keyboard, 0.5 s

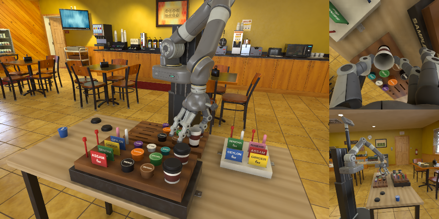R 135 378 737, -1 100 0, -86 -1 -51, 45, tips 0 -36 176, 30 100 174, 0 33 178, -30 100 174. Base. Camera 478, 0 36 93, 100 -1 0

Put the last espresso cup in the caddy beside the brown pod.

> f7 x15 thumb 0 1 -1
